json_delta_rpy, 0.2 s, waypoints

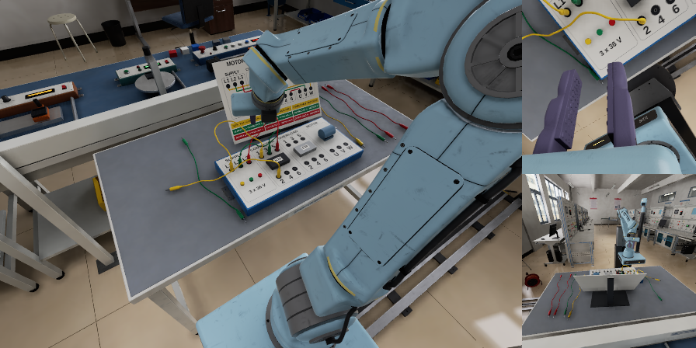R 433 -131 1103, 37 -18 -91, -43 -90 0, 24. Base. Head -32 49. Camera 6 144 1480, 56 -34 -76, -52 -85 0

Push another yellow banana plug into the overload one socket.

{"arm": {"position": {"x": 14.8, "y": 20.8, "z": 0.3}, "rotation": {"roll": 1.7, "pitch": 3.1, "yaw": -5.5}}}
